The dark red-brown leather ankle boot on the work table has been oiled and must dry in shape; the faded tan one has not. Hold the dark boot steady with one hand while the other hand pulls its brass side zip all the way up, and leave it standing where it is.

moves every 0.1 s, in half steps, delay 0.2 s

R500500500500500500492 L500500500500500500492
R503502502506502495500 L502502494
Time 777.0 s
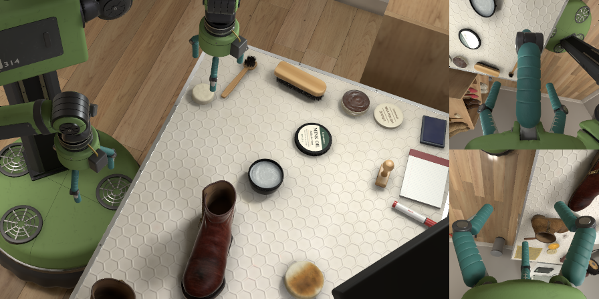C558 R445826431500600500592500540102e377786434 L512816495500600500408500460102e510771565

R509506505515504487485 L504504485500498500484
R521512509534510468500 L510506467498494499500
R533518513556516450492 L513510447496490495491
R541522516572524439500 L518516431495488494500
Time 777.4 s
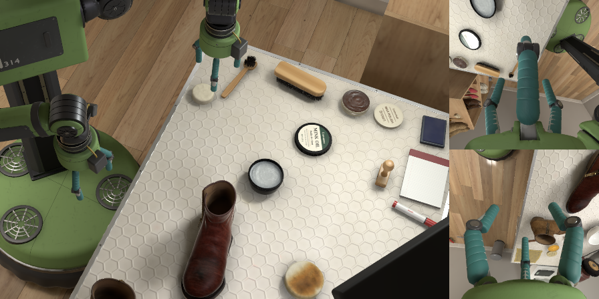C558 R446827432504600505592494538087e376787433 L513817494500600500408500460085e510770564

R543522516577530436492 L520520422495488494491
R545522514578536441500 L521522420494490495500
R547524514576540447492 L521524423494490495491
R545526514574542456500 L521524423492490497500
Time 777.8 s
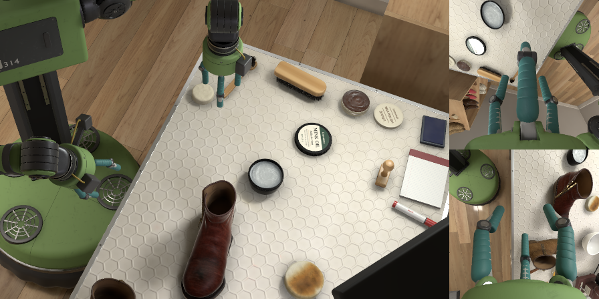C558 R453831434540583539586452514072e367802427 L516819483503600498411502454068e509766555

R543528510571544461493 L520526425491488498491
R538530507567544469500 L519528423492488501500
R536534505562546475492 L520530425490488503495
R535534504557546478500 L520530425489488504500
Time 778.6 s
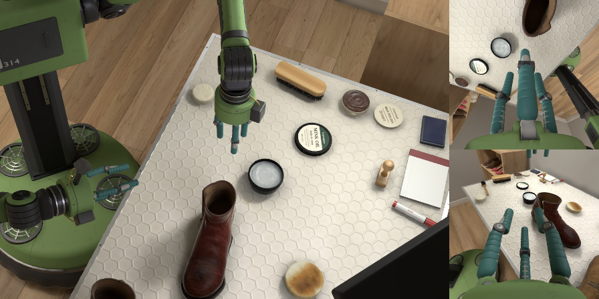C558 R467841437587521544547445432041e351839431 L523829456503599489419496442046e509765533

R532542502520538493492 L517540429485482513500
R530540500513534493500 L516542437485484513500
R528538499508532493500 L513542444487484513500
R527540498503530492500 L509538462491488511500
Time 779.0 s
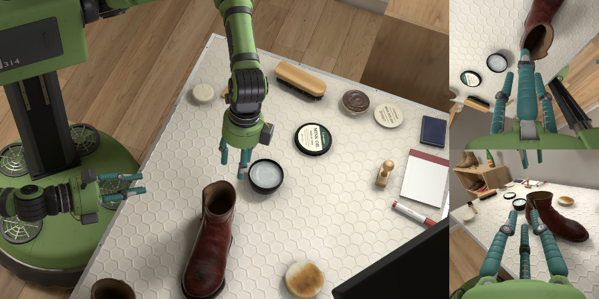C558 R472848437596510525526456414026e348847435 L526835444497598481426485435046e511771524

R527540501501526493500 L506530476495490509500
R526542502496524495500 L504518488
R527542501492522497500 L501508496498498503500
R524544498490520500500
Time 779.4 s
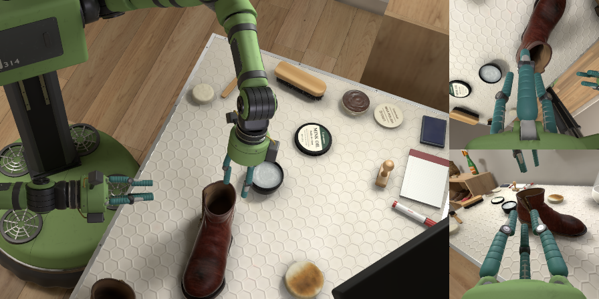C558 R477855437600505508509457410026e350847435 L527842437492597476432478431046e512776518

R525544497488518503500
R525546497484518508500
R528544496480518513500
R529546495477518517500
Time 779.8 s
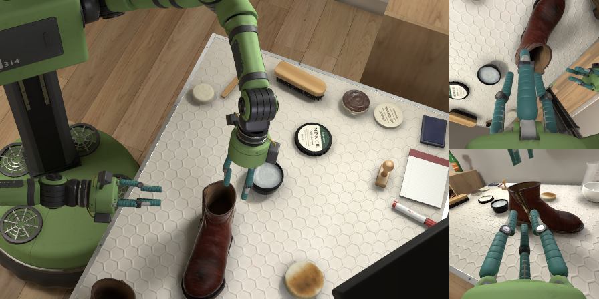C558 R482862437600504496499452412026e356842432 L527842437492597475432476431046e513777518

R529546495473518519500
R526542492470518520500
R523538493469516521500
R519530492473514519500
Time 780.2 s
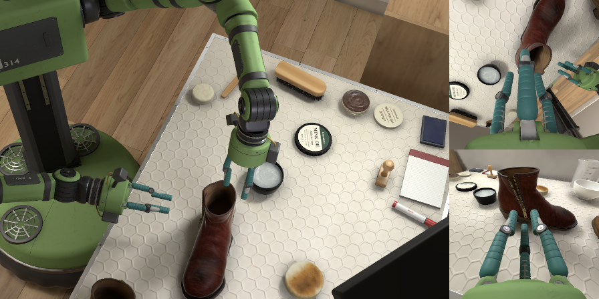C558 R487870436598512484495439421026e366836431 L527842437492597475432476431046e513777518

R515520494481510515500
R508512496488506509500
hold
hold
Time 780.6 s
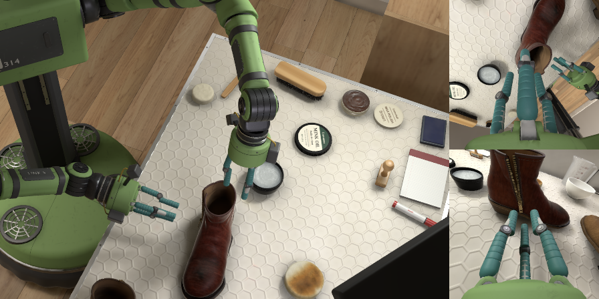C558 R490875435595519474496428431026e376832433 L527842437492597475432476431046e513777518

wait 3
R502502501 L500502500
R502506501 L498512503
R503510502 L496524505
R508516503500502503500 L496544502
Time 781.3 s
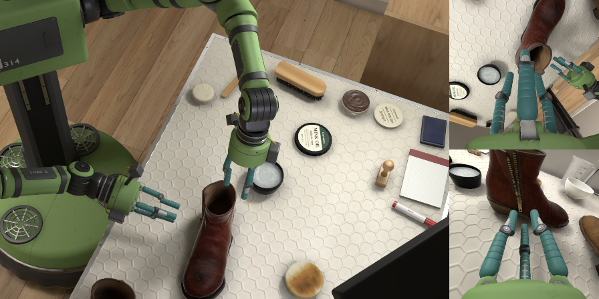C558 R490875435594519474496426432026e377831433 L527842437492597475432476431046e513777518

R514520505499502504500 L497558498
R518522503499504504500 L496568489
R520520500499504504500 L495570486
R522518497 L494564485
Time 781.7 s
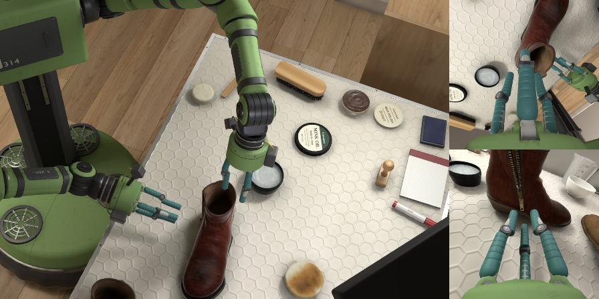C558 R491878436594520473497426432026e379832434 L527848437492597475432476431046e514779518

R525514494499504504500 L495556486501498498500
R525512494 L496542489
R522506494 L498530493
R515506494499502502500
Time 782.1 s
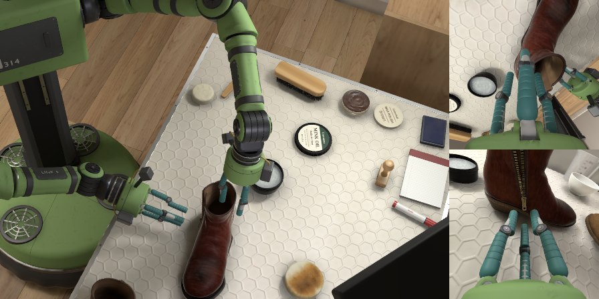C558 R495881435593522471497426433026e383834436 L526860435492597476432477430046e514784514

R511502496
R506502499
hold
L500500500
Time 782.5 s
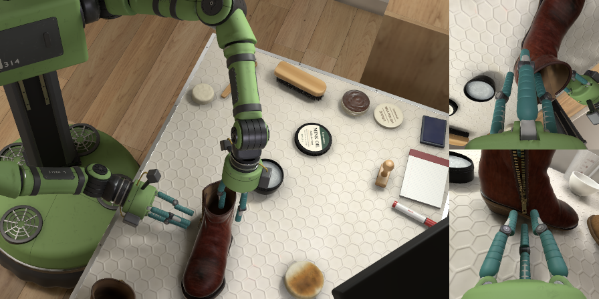C558 R498882434592523470497426433026e386834438 L526863434492597476433477430046e514785512

L500500500500500500460
L500500500500500500460
L500500500500500500460
L500500500500500500468
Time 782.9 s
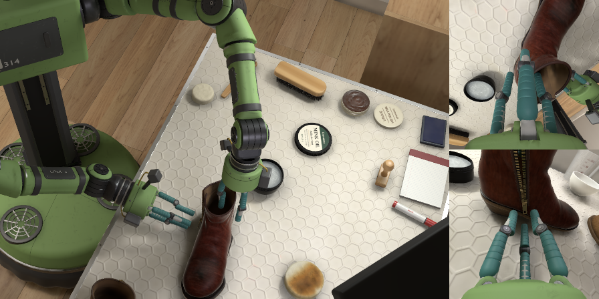C558 R498882434592523470497425433026e386834438 L526863434493597476432477430046e514785512

hold
hold
hold
hold
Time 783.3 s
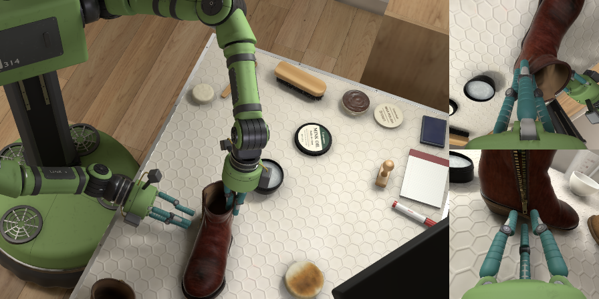C558 R498882434592523470497425433026e386834438 L525863434492597476433477430011e514785512

R509502495
R520504490
R526506490
R526506490502502501500
R519506495
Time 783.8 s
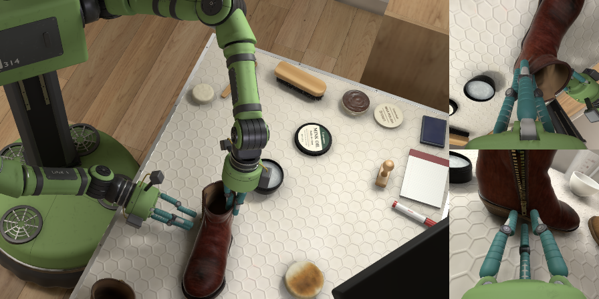C558 R500883433592523469497425433026e387835439 L525863434492597476433477430011e514785512

R514504495
hold
hold
hold
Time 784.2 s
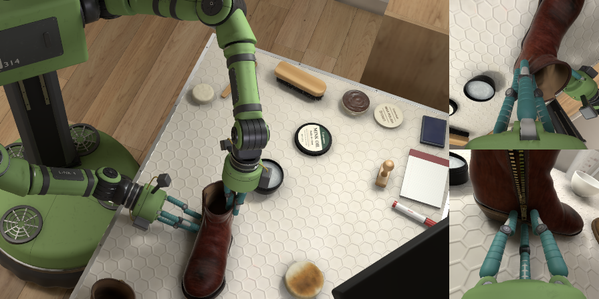C558 R504883432592524469497426433026e390836441 L526863434492597476433477430011e514785512

R501500498500500500490
R501500498499500502490
R501500498499500502478
hold
hold
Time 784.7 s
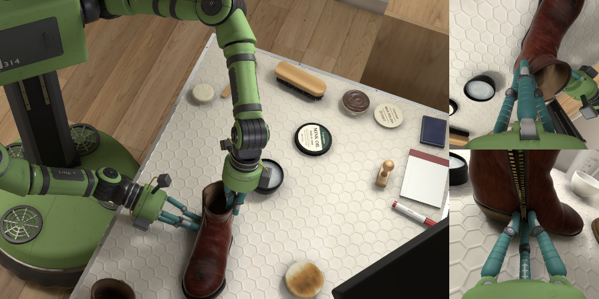C558 R504883432592524469497426433016e391836442 L526863434492597476433477430011e514785512

hold
hold
R499494502
R499488504
R501472508
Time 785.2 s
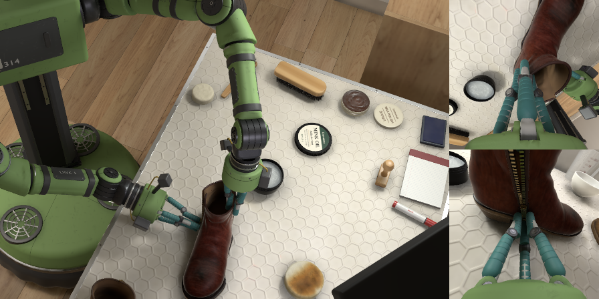C558 R504883432592524469497426433010e391835442 L525863434492597476433477430011e514785512

R502456514
R504446518 L500500500498500499500
R504444518
R504444518
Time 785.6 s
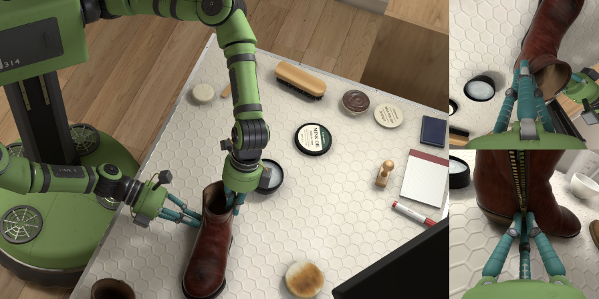C558 R504880433592525469497426433010e391832440 L525863434492597476433477430011e514785512

R504446518
R504448518
R503456515
R504466511
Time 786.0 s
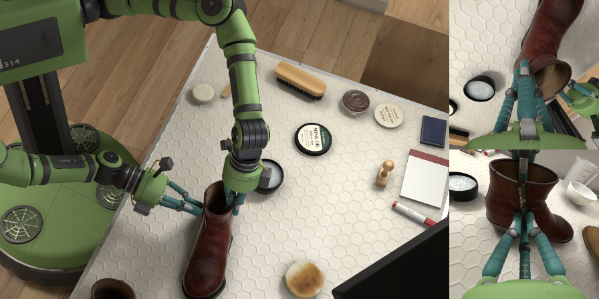C558 R505871437592525469497426433010e392825439 L525863434492597476433477430011e514785512

R502478507
R502486504
hold
hold
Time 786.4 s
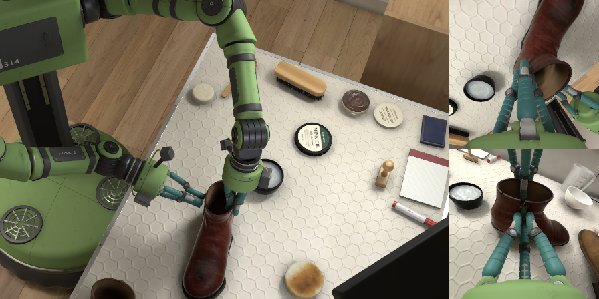C558 R505864439592525469497426433010e392820438 L525863434492597476433477430011e514786512

hold
R499496502500500497526
hold
hold
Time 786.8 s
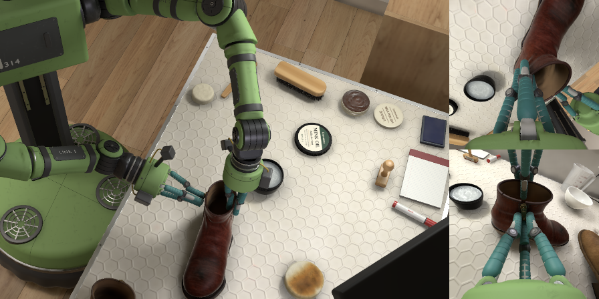C558 R505864439592525469498426433010e392819438 L526863434491597477433477430011e514786512

hold
R498504499 L500500497498500499526
R492502501
R484498505 L501498498
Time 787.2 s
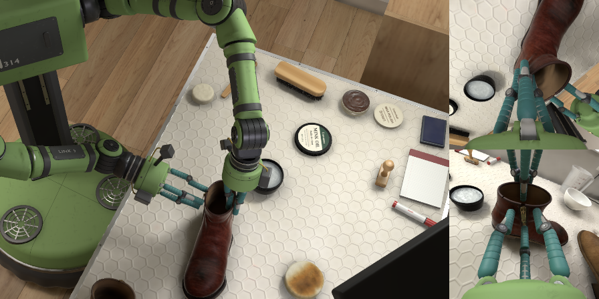C558 R505863439592524469497426433036e392820438 L526863434492597476432477430011e514785512

R467492510 L502488504500500500500
R452488516 L504470508
R441484520 L503440515
R439484521500500500540 L506412522
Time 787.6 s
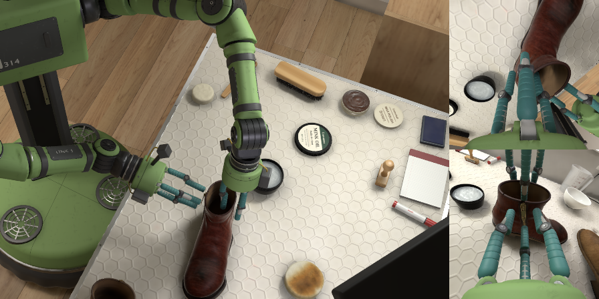C558 R503863440592524469497426433036e391819437 L526863434493597476432477430037e514785512

R439484521500500500540 L506394528
R441484520500500500540 L508392529500500500540
R454486517500500500540 L507410523500500500540
R469490511 L506434515500500500540
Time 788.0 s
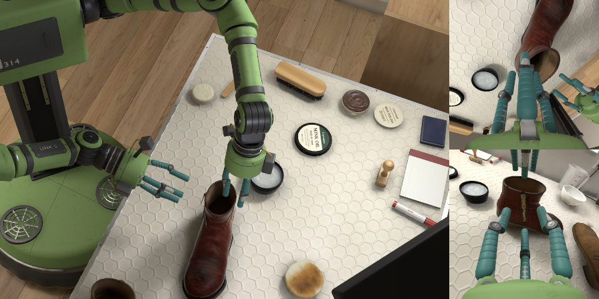C558 R492861443592524469497426433062e384816433 L527850437492597475432477430037e514780518

R484496505 L504464508500500500540
hold
hold
hold
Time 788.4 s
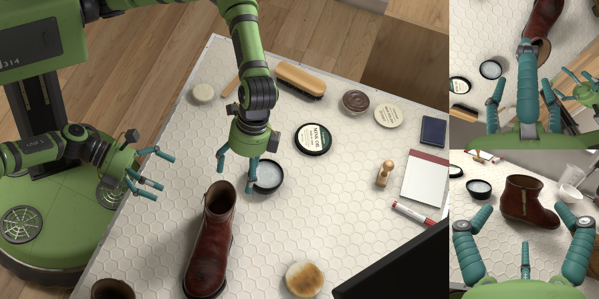C558 R486859446592524469497426433102e379814431 L528837441493597475432477430089e513775522

hold
hold
hold
hold
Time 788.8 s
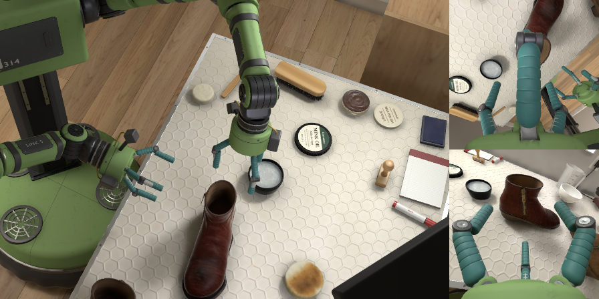C558 R486859445592524469497426433102e379814431 L528837441493597475432477430102e513775522

hold
hold
hold
hold
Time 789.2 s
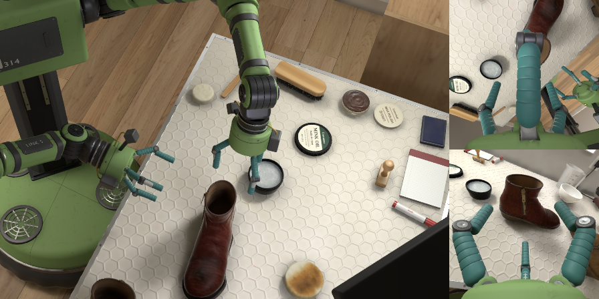C558 R486859445592524469497426433102e379814431 L528837441493597475432477430102e513775522

done
